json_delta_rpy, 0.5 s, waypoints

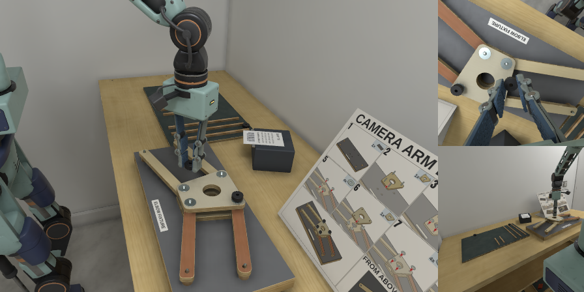R 468 -336 134, -1 0 -100, -66 75 1, 23. Base. Camera 302 -897 541, 33 78 -53, 93 -36 5

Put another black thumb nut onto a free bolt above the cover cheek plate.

{"arm": {"position": {"x": -10.7, "y": -58.4, "z": -17.8}, "rotation": {"roll": 0.0, "pitch": -0.5, "yaw": 11.1}, "grip": 0.11}, "base": {"forward": -0.1, "left": 0.1, "turn_left": 0.0}}
